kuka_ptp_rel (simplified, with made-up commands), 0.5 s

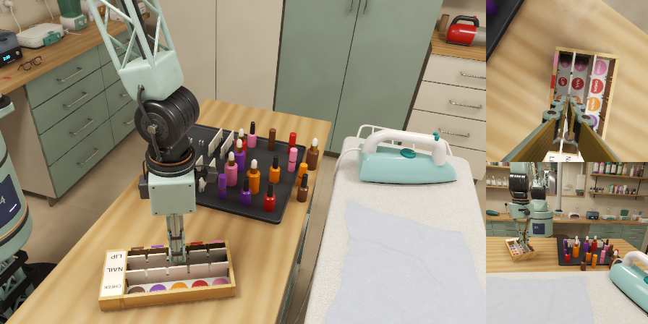R joints 3 39 122 -1 19 -29, 666 -35 55, 0 0 -100, 45 -89 0, 2. Torso joints 148. Camera 956 -569 729, -22 78 -58, 95 30 4

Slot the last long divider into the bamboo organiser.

PTP_REL {A1 0.03, A2 -0.02, A3 0.15, A4 0.17, A5 -0.30, A6 -0.19}
GRIP(14.0)
